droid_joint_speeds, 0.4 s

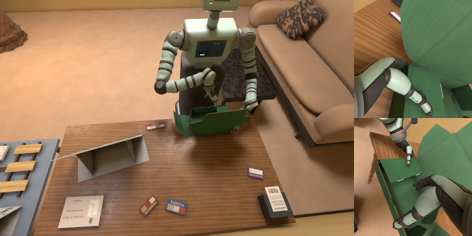R joints 60 33 -58 126 84 -119 102, 372 -20 912, -17 -10 -98, 87 45 -20, 81, tips 14 -11 103, 18 89 104, 3 89 105. L joints 18 26 -17 98 72 -56 85, 503 100 828, 5 -96 -29, -84 -19 50, 81, tips 12 16 99, 17 -88 104, 3 -90 105. Torso joints 244. Base. Camera 1025 -322 1769, -54 7 -84, 10 99 2

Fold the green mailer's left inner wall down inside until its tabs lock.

[0.08, -0.21, 0.06, -0.33, 0.06, 0.27, -0.93, 0.00, 0.000, 0.000, 0.000, 0.000, 0.000, 0.000, 0.000, 0.000, 0.000, 0.00, 0.00, 0.00, 0.00, 0.00, 0.00, 0.00, 0.00, 0.000, 0.000, 0.000, -0.001, -0.004, 0.002, 0.000, 0.000, 0.000, 0.000, 0.000, 0.000, 0.000]
